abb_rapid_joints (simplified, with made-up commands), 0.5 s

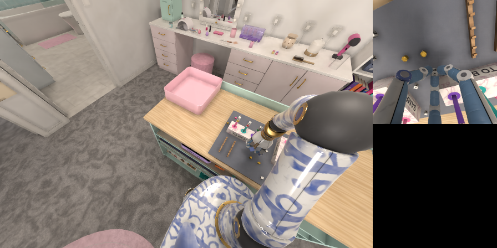R joints -24 25 -22 123 15 35 -49, 438 30 61, 0 -1 -100, 76 65 0, 10, tips 0 -14 147, 12 7 146, -10 6 146. Torso joints 503. Base. Camera 0 190 716, 47 31 -83, 55 -83 0
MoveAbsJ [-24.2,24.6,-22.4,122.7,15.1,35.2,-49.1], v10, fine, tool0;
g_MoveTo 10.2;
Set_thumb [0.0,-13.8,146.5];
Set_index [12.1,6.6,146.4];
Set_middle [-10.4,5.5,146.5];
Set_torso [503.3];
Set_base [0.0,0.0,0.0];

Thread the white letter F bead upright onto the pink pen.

MoveAbsJ [-34.3,16.1,-21.6,114.1,6.6,50.6,-40.5], v300, fine, tool0;
g_MoveTo 0.0;
Set_thumb [0.0,-9.0,144.5];
Set_index [5.6,2.2,142.7];
Set_middle [-4.3,2.3,143.6];
Set_base [0.0,-0.1,0.0];
